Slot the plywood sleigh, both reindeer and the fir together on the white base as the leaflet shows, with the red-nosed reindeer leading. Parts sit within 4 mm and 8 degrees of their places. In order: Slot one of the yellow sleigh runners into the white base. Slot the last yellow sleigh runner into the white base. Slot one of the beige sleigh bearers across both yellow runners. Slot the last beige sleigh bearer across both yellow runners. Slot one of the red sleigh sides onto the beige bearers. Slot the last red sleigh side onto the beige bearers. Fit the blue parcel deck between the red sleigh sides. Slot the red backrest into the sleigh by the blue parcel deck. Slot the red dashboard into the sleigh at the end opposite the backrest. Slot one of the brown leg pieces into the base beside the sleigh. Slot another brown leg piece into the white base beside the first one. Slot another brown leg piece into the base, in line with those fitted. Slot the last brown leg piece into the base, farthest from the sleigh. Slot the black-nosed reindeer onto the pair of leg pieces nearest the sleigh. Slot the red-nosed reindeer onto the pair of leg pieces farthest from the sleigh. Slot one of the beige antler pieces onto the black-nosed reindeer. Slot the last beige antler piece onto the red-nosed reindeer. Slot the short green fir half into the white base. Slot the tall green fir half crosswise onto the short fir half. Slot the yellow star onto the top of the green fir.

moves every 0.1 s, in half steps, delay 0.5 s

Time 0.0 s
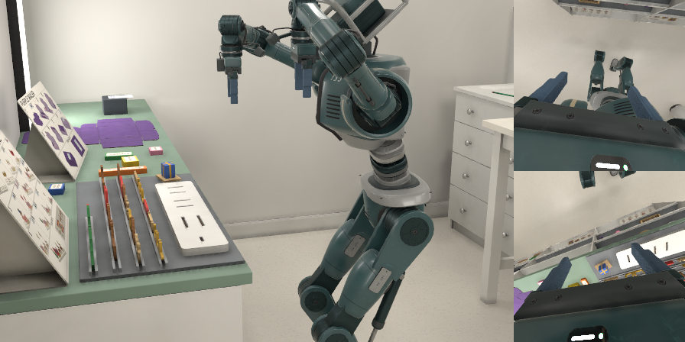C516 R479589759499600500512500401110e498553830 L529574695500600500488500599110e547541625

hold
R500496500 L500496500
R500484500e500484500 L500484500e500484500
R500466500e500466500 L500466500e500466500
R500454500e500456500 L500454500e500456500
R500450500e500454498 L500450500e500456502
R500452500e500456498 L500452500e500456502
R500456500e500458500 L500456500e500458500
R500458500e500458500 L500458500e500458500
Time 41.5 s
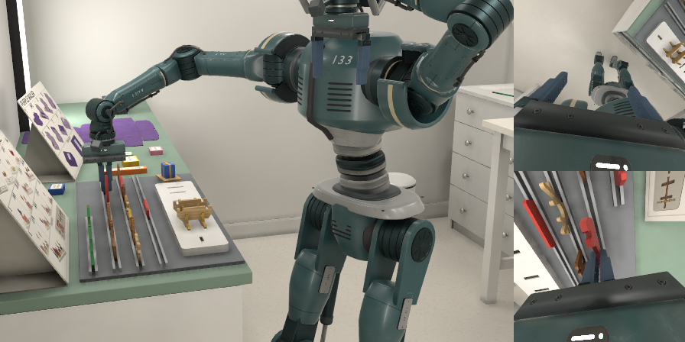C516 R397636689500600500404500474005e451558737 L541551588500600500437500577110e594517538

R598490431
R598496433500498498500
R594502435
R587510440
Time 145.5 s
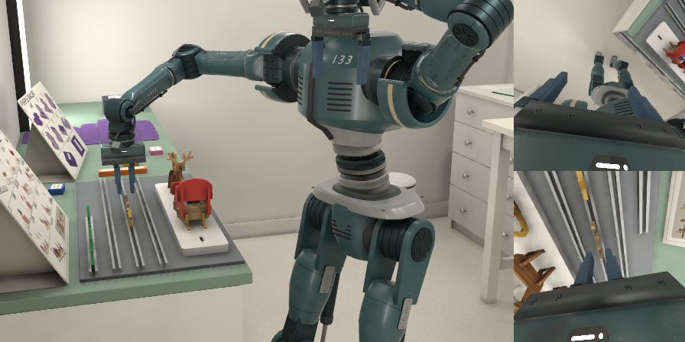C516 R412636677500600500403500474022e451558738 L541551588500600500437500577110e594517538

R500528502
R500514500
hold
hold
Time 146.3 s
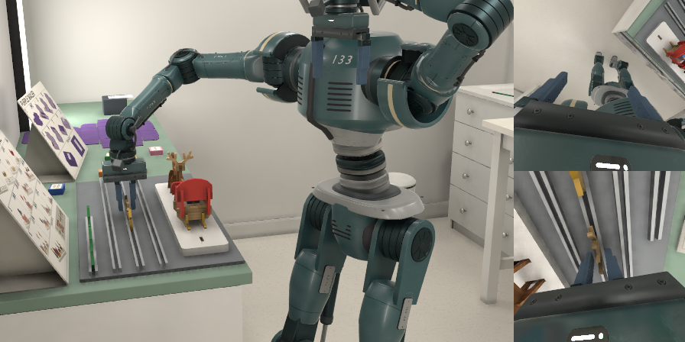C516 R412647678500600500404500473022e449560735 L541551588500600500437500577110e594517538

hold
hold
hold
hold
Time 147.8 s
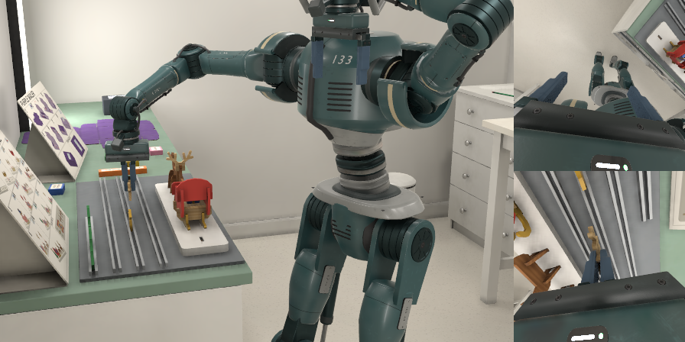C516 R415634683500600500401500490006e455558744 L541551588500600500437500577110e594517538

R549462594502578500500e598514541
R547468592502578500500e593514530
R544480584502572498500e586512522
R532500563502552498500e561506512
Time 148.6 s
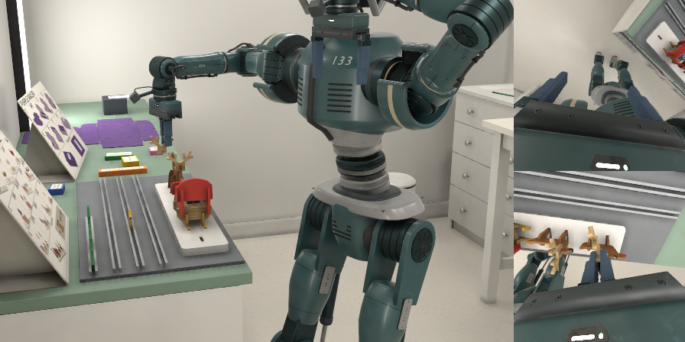C516 R435613722499600500448500585006e495562769 L541550588500600500437500577110e594517539

hold
hold
hold
hold
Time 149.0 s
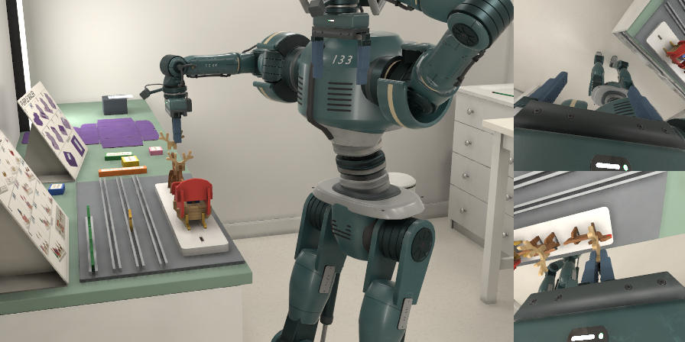C516 R440615732500600500473500596006e504563770 L541551588500600500437500577110e594517538

R500502500
R500508500
R500512500
R502512500500500502500
R502510500
R500510502
R500512502
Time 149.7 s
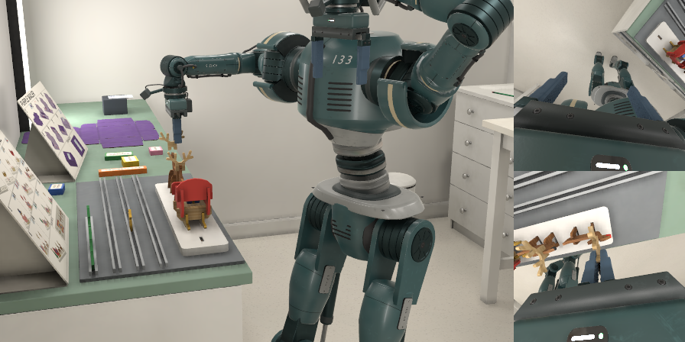C516 R440615732500600500473500596006e505563770 L541551588500600500437500577110e594517538

R500512500
R500512500
R500512500
R500512500
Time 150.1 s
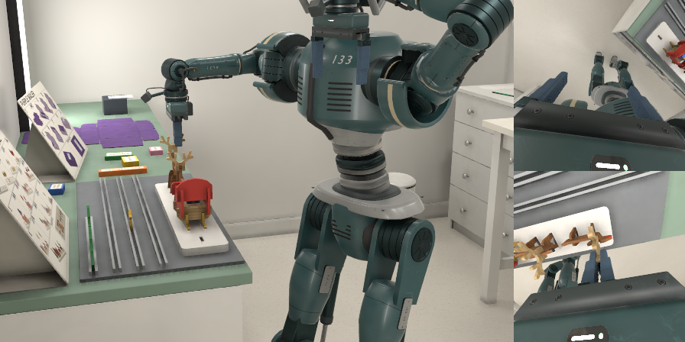C516 R440617732500600500473500596006e505563771 L541551588500600500437500577110e594517538

R500510500
R500508500
hold
R500502500
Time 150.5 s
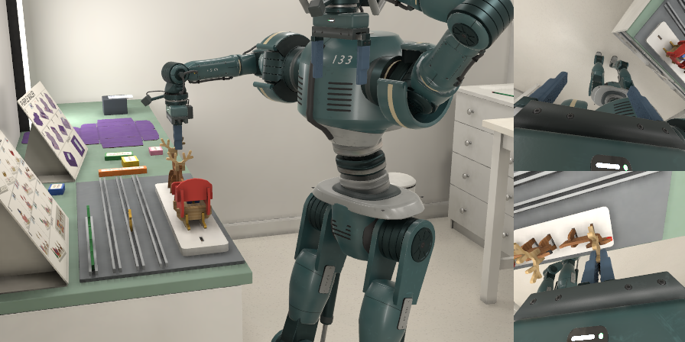C516 R440620732500600500473500596006e505562771 L541551588500600500437500577110e594517538

hold
hold
R500502500500500498516
hold
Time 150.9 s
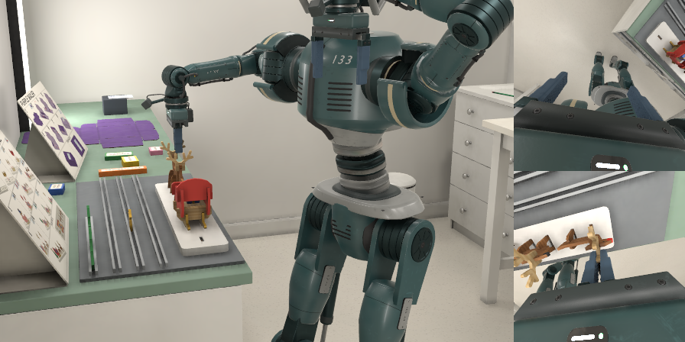C516 R440622732499600500473500596006e505562771 L541551588500600500437500577110e594517538

R500502500500500500500
hold
R500490500e502508500
R500464500e502506500
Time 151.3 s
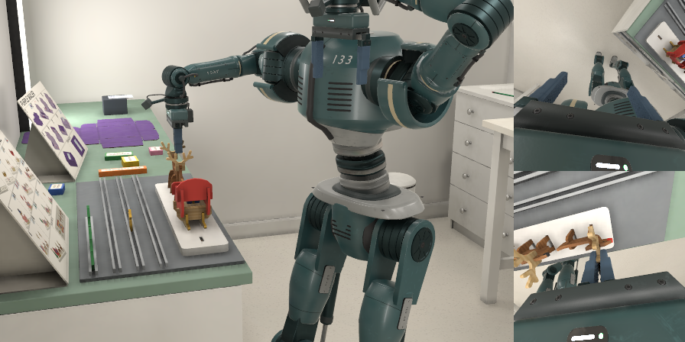C516 R440622732499600500473500596006e505562771 L541551588500600500437500577110e594517538

R497438494e494500499
R497420484500496500500e480496496
R490424461500486500500
R481454421500472500500
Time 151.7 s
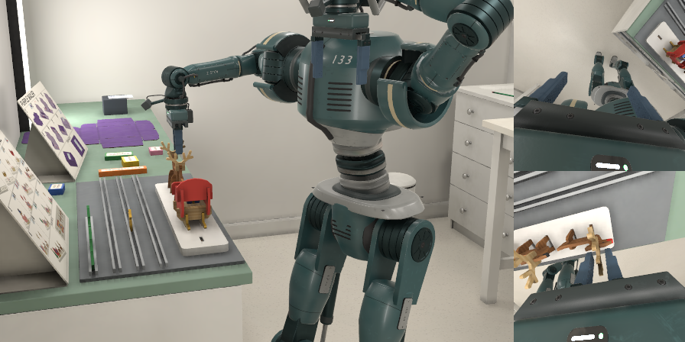C516 R440623732500600500473500596022e505562771 L541551588500600500437500577110e594517538

R474488390500464498500
R473504378500460498500
R473508378500460500500
R475510380500460500500
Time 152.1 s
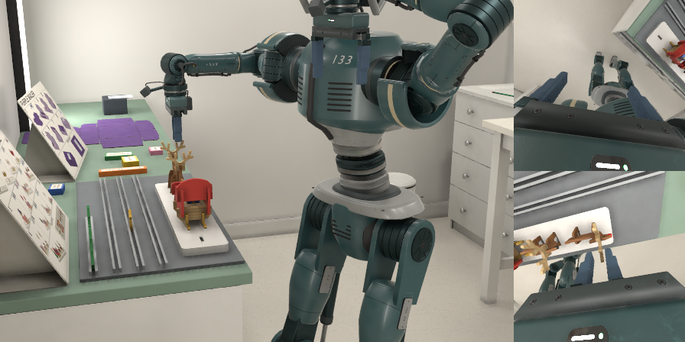C516 R440611730500600500472500596022e504563770 L541550589500600500437500577110e594517538

R473512378498460500500
R473514378498460500500
R471514378498460500500
R471514380500460500500e417488405 Le500500500
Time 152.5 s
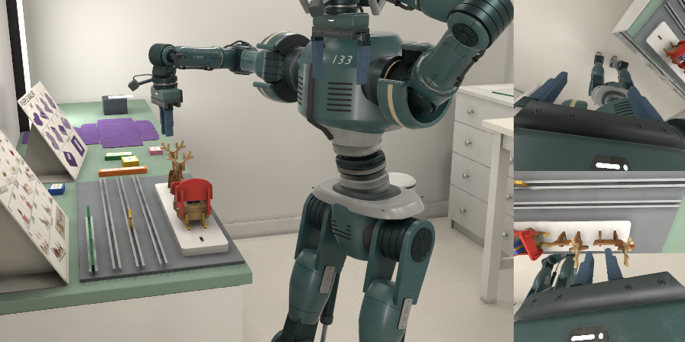C516 R435605709500600500450500587022e485559765 L541551588500600500437500577110e594517538

R473514380500460502500
R471514378498460502500
R471518382498462500500
R471518380498460500500
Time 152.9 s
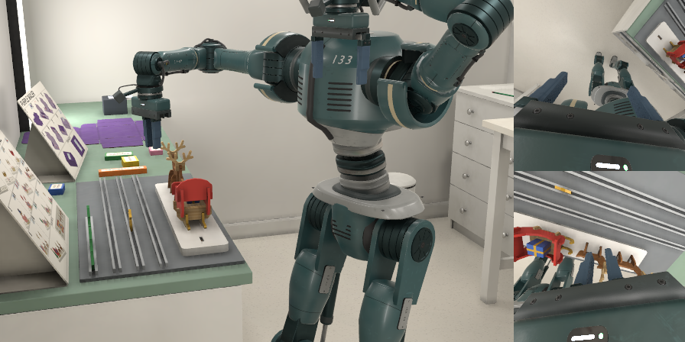C516 R429608683500600500427500568022e462556751 L541551588500600500437500577110e594517538

R471520380498460500500
R471520380498460502500e477502382
R471520380498462502500e487504377
R469520380498462502500e496510374
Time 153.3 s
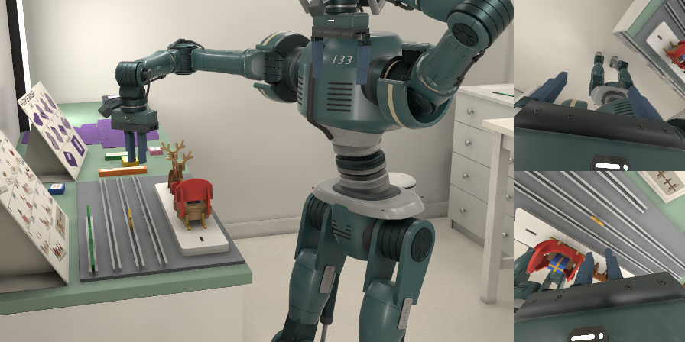C516 R423611657500600501410500543022e445554729 L541551588500600500437500577110e594517538

R469526382498462500500e510516373
R469528386498462502500
R475530402498466502500
R481530429498476502500
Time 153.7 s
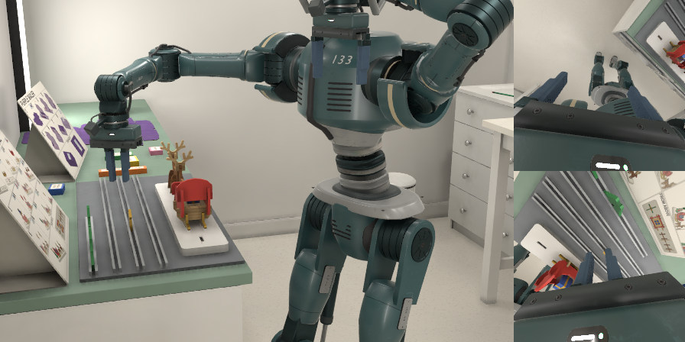C516 R417615631501600500401501514022e438555703 L541550588500600500437500577110e594517538

R486528459500486502500
R490514483
hold
R496500502498500500500
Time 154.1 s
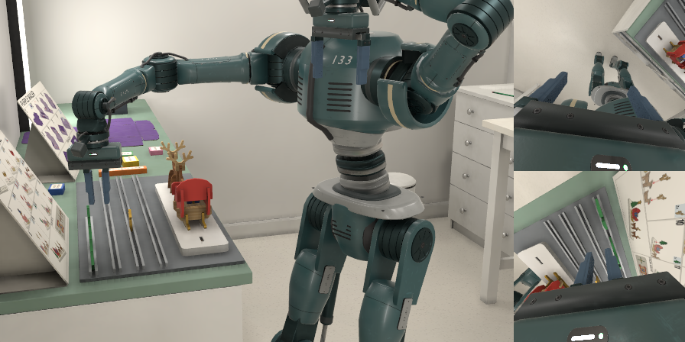C516 R411620605501600500401501486022e440558674 L541551588500600500437500577110e594517539

hold
hold
hold
R502522502
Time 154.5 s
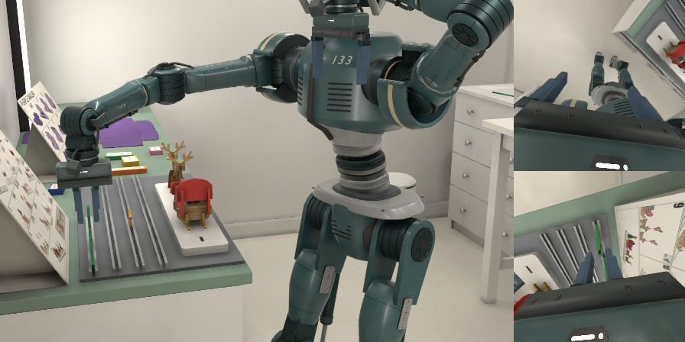C516 R409625594500600501404501474022e445562659 L541551588500600500437500577110e594517539

R502544502
R502550502500498500500
R500542500
R500524500
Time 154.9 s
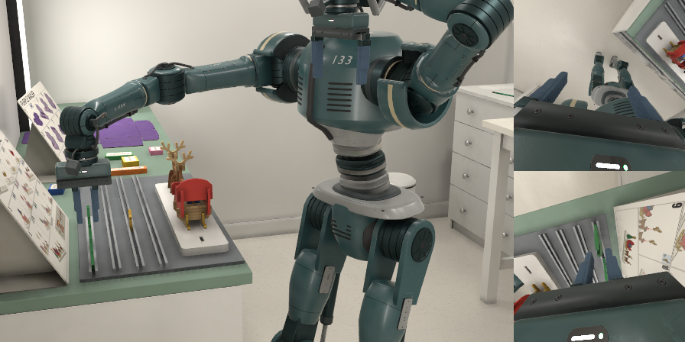C516 R409625594500600500404500474022e445562660 L541551588500600500437500577110e594517538

hold
hold
R500500500500500500478
R500500500
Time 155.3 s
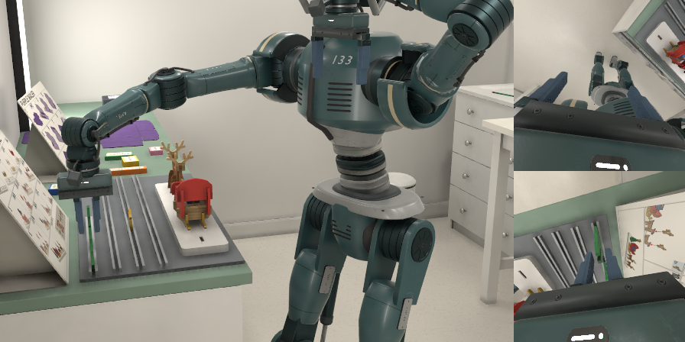C516 R409633595500600500404500473022e446565659 L541551588500600500437500577110e594517538

hold
hold
hold
hold
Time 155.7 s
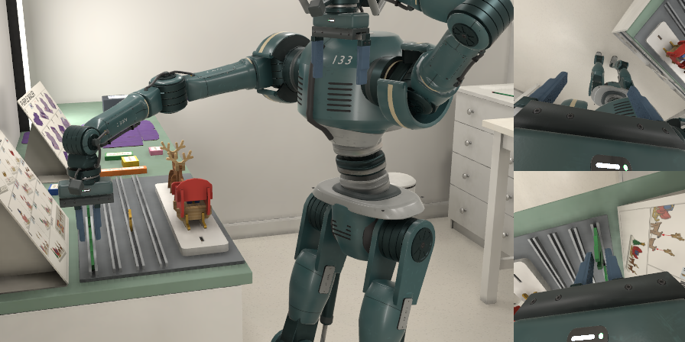C516 R409636595500600500404500473022e446567659 L541551588500600500437500577110e594517538

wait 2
R500478500
R504456502
R519448510
R538452523
R566464536
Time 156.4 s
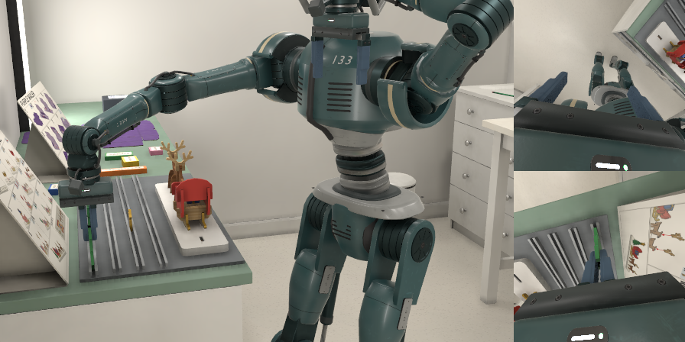C516 R409636595500600500404500473006e446567659 L541551588500600500437500577110e594517538

R587476546
R601486553
R610492558502502498500
R614498560
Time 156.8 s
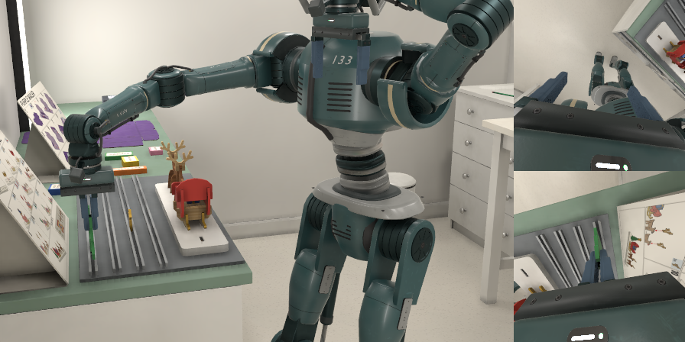C516 R411628595500600500404500473006e444563663 L541551588500600500437500577110e594517538

R614502560
R612508560e498496538
R608514558
R586522544
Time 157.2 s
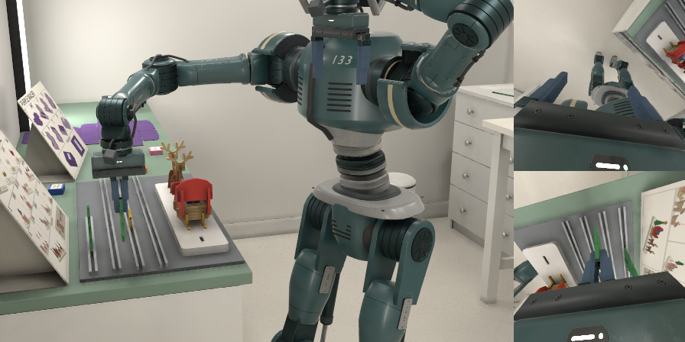C516 R428622604499600499404499473006e439559679 L541551588500600500437500577110e594517538

R557530529
R528526516
R511512505
R502502500
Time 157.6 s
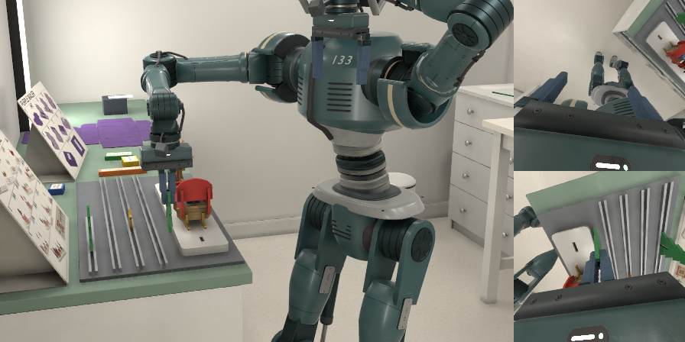C516 R452623617499600499404499473006e437558691 L541550588500600500437500577110e594517538

hold
hold
hold
hold
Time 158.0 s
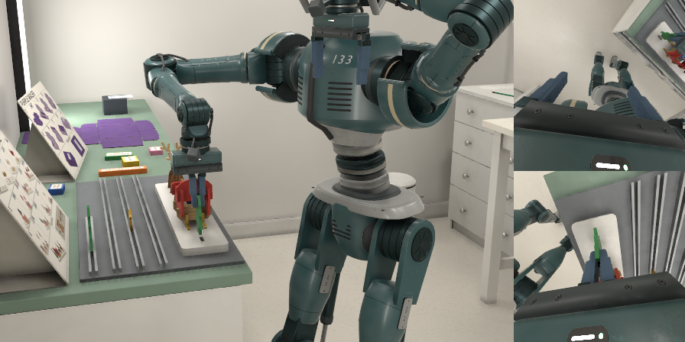C516 R465628624500600500404500473006e437560693 L541551588500600500437500577110e594517538

hold
R502504500
R504510498500500502500
R506512497
R504510498
R502510500
R500512500
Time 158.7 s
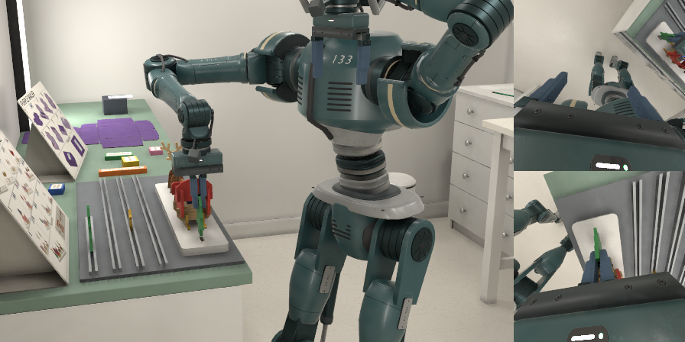C516 R465628624500600500404500473006e437560693 L541551588500600500437500577110e594517538

R500512500
R500512500
R500510500
hold
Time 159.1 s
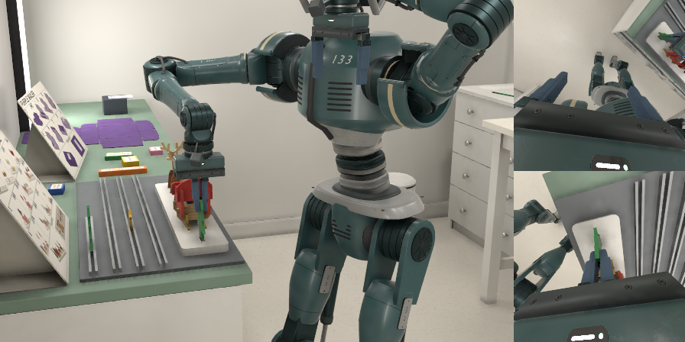C516 R466630624499600500404499473006e437561692 L541551588500600500437500577110e594517538

hold
R500502500500500500516
hold
hold
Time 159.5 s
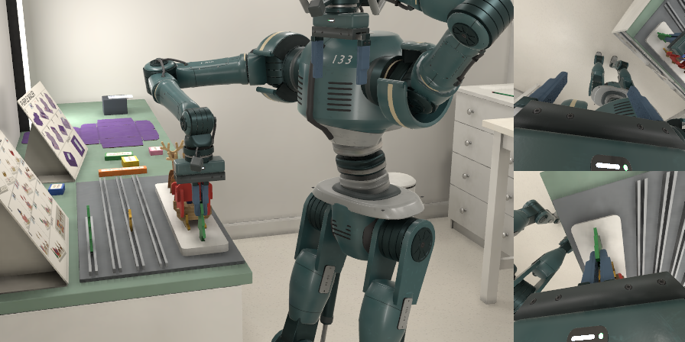C516 R466633624499600500404499473006e437563692 L541551588500600500437500577110e594517538

hold
R500492500
R500472500
R498448500
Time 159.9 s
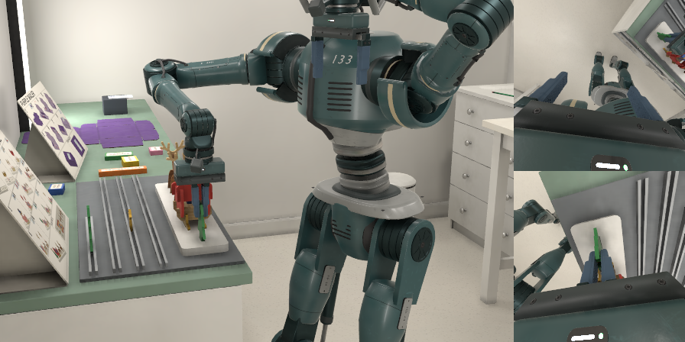C516 R466633624499600500404499473013e437563692 L541551588500600500437500577110e594517538

R492424499
R476416498
R437440496
R403470493e500482524
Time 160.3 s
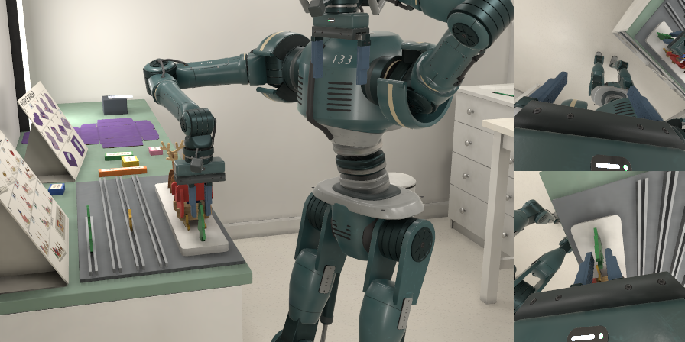C516 R466632624499600500404499473022e437563692 L541551588500600500437500577110e594517538

R387490492e501488516
R385498493
R387502492
R385504493
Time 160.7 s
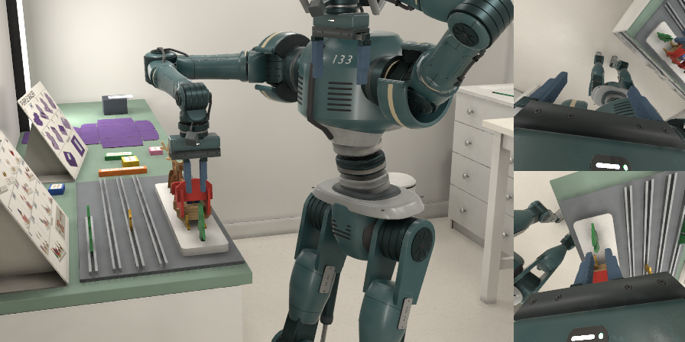C516 R463617623499600499404499473022e437556694 L541551588500600500437500577110e594517538

R385512493
R389516492
R393520492
R407524493
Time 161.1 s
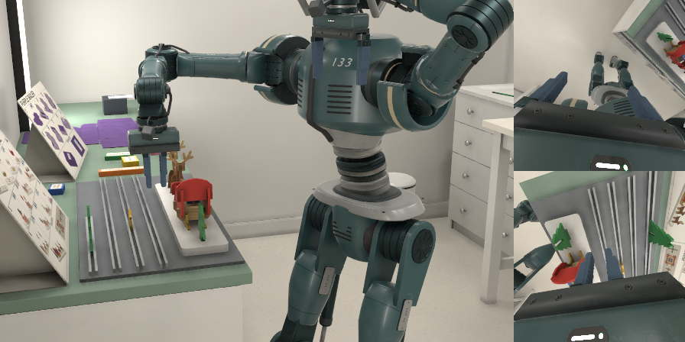C516 R438614622500600500404500474022e437554697 L541551588500600500436500577110e594518539

R435530496
R464530497
R484520497
R496506498500500500500
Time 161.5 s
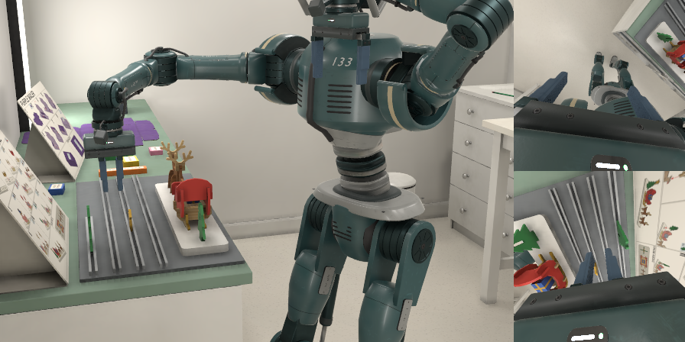C516 R414617621500600500404500474022e437556693 L541551588500600500437500577110e594518539

hold
hold
hold
R502516498
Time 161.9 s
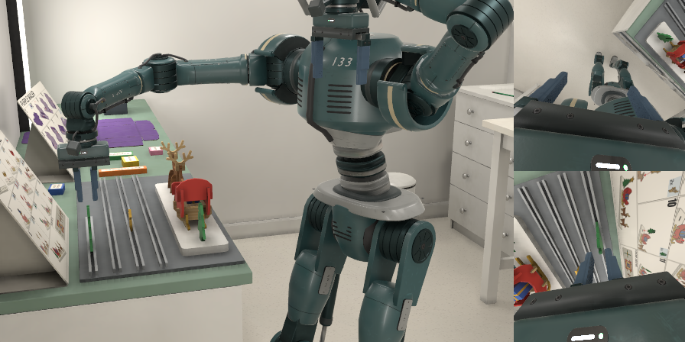C516 R402622620500600500404500473022e438559686 L541551588500600500437500577110e594518539

R506530497
R504534498
R502526500
R500516500
R500506500
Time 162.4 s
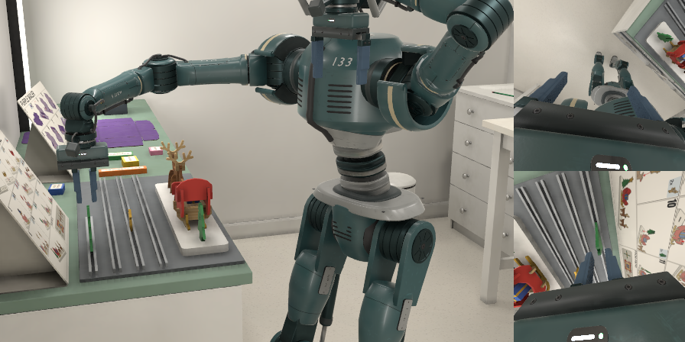C516 R402622620500600500404500474022e438560686 L541551588500600500437500577110e594518539

hold
R500500500500500500478
hold
hold
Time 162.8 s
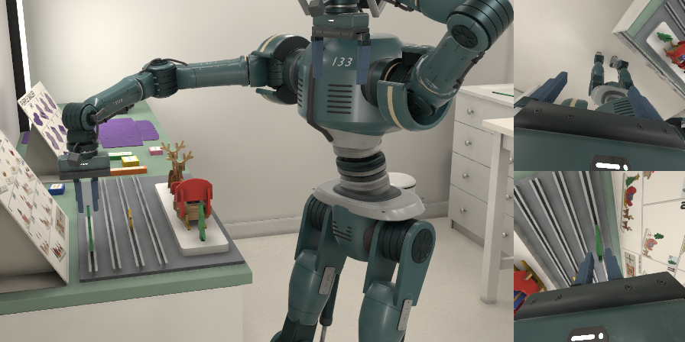C516 R403629619500600500404500474022e438562685 L541551588500600500437500577110e594518539

hold
hold
hold
hold
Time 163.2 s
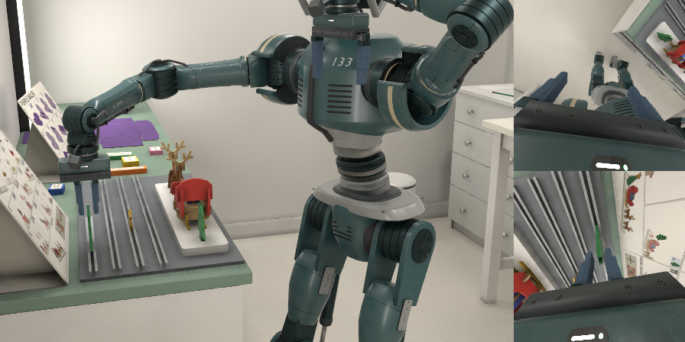C516 R403630619500600500404500474017e438563685 L541551588500600500437500577110e594518539

hold
hold
R500478500
R504456500500502500500
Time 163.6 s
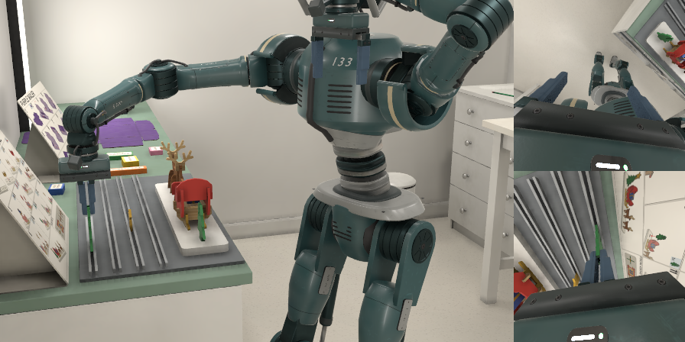C516 R402630619500600500404500474006e438563685 L541551588500600500437500577110e594518539

R516444501500510500500
R532444503500520500500
R559446505500542500500
R585446506500562498500
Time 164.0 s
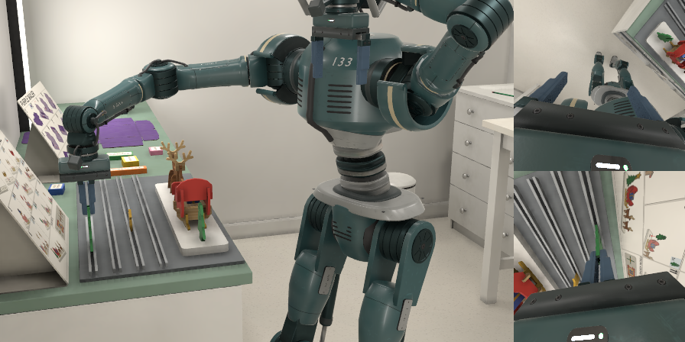C516 R402630619500600500404500474005e438563685 L541551588500600500437500577110e594518539

R601450507502570498500
R605456506502572498500
R607458506502576498500
R609460506502578498500e503472510
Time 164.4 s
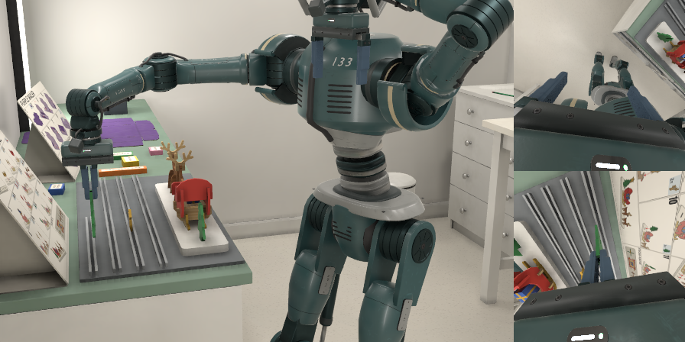C516 R406619620499600500402499481005e437558688 L541551588500600500437500577110e594518539

R609464506502578500500
R611468506502578500500
R607474506500576498500
R599484507500570498500
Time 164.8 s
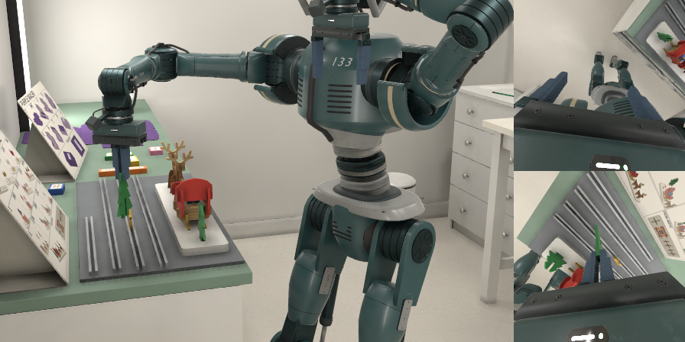C516 R426608621499600500404500529005e437553696 L541551588500600500437500577110e594518539

R575500505502552498500
R546514502502534498500
R522514500500516498500
hold
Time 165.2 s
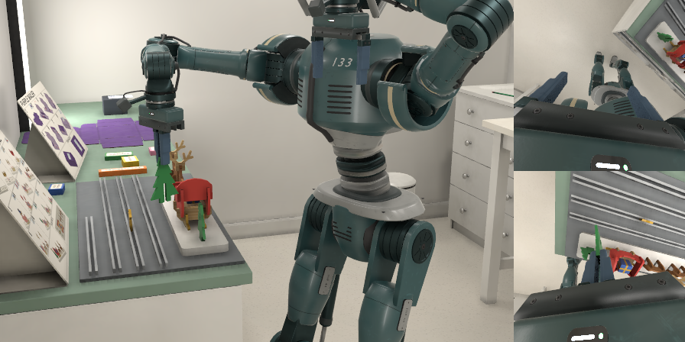C516 R449600622499600500437499577005e438548697 L541551588500600500437500577110e594518539

hold
hold
hold
hold
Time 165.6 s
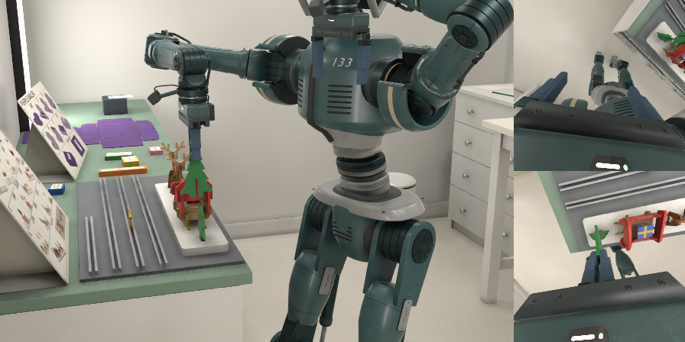C516 R465599623500600500471500596005e438546694 L541551588500600500437500577110e594518539

hold
R502502500
R502508500
R500512500498502502500
R500512500
R500510502500500500500
R500510500
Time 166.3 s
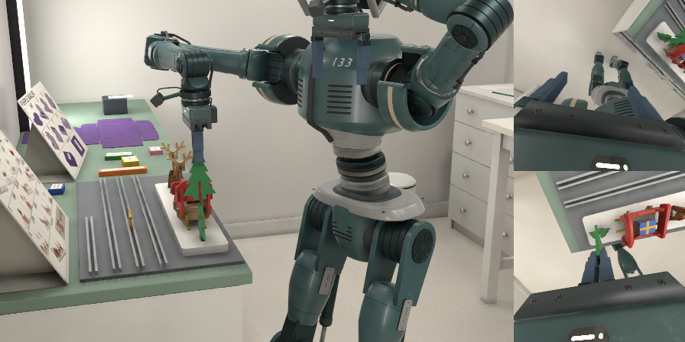C516 R466600623500600500473500596005e438546694 L541551588500600500437500577110e594518539

R500512500
R500512500
R500512500
R500512500
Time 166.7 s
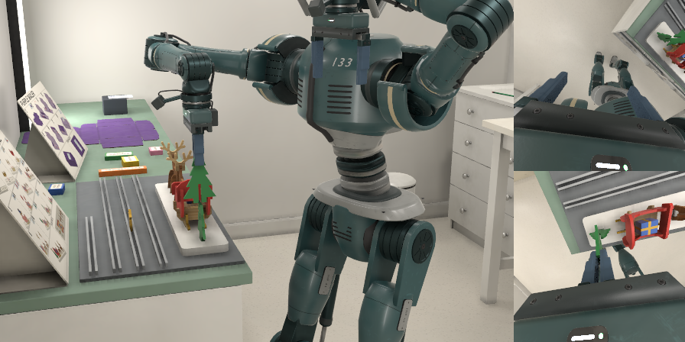C516 R466602623499600499474501597005e438547694 L541551588500600500437500577110e594518539

R500512500
R500512500
R500510500
R500510500
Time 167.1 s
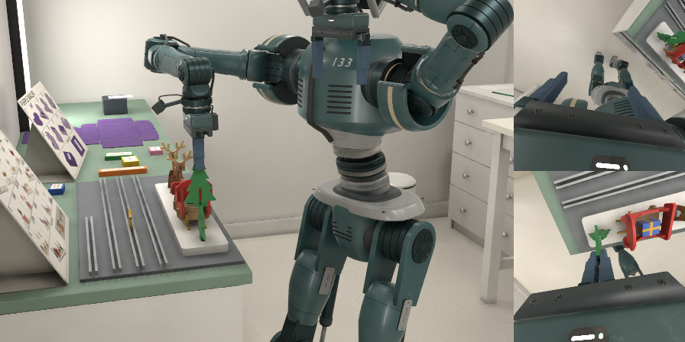C516 R466605623500600499473501596005e438548693 L541551588500600500437500577110e594518539

R500512500
R500512500
R500512500
R500512500
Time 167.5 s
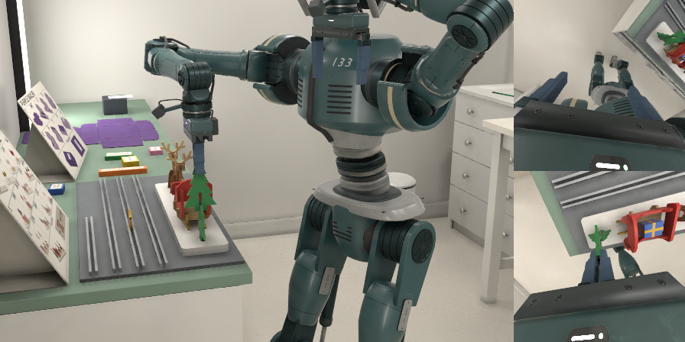C516 R466607623500600499473500596005e438549693 L541551588500600500437500577110e594518539

R500512500
R500510500
R500510500
R500512500
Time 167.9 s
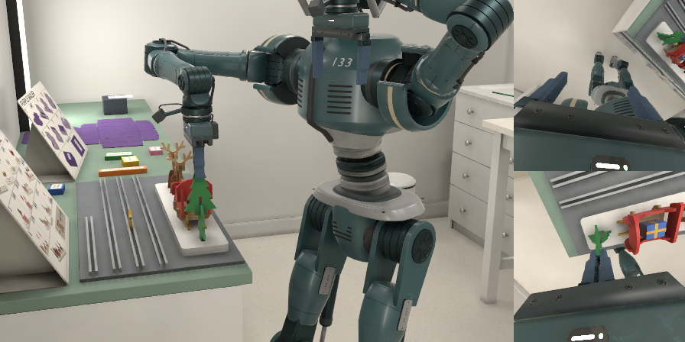C516 R466610623500600499473501596005e438551693 L541551588500600500437500577110e594518539

R500512500
R500512500
R500512500
R500512500
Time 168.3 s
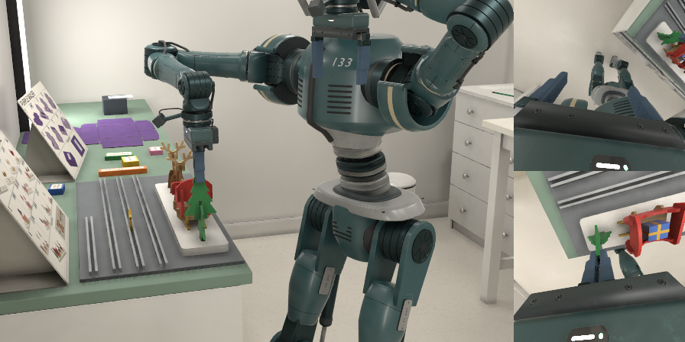C516 R466612623500600499473500596005e437552693 L541551588500600500437500577110e594518539

R500510500e500496500
R500510500
R500510500
R500512500
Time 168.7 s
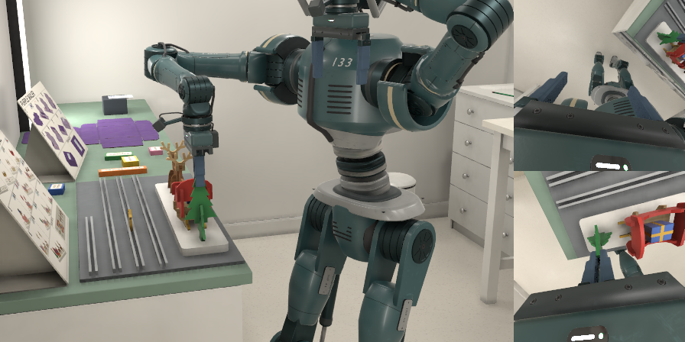C516 R466615623500600499473501596005e437553693 L541551588500600500437500577110e594518539

R500512500
R500512500
R500512500
R500512500
